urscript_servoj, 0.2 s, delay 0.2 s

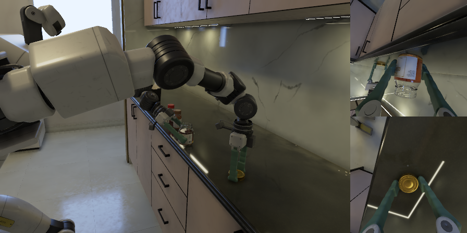R joints 140 3 -147 50 -51 47 -158, 762 -239 16, 0 0 -100, 84 55 0, 57. L joints -56 140 67 105 -14 -17 96, 705 86 33, 56 -60 -58, 73 68 0, 66. Torso joints 351. Camera 263 -875 477, 35 88 -31, 93 -36 3
servoj([2.4387, 0.0585, -2.5676, 0.8699, -0.8970, 0.8181, -2.7642]) # right
rq_move(138) # right
servoj([-0.9689, 2.4439, 1.1744, 1.8351, -0.2388, -0.2946, 1.6751]) # left
rq_move(119) # left
set_torso([0.351])

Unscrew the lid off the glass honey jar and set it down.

servoj([2.4381, 0.0582, -2.5670, 0.8690, -0.8961, 0.8181, -2.7639]) # right
rq_move(82) # right
servoj([-0.9707, 2.4450, 1.1741, 1.8329, -0.2385, -0.2942, 1.6740]) # left
rq_move(37) # left
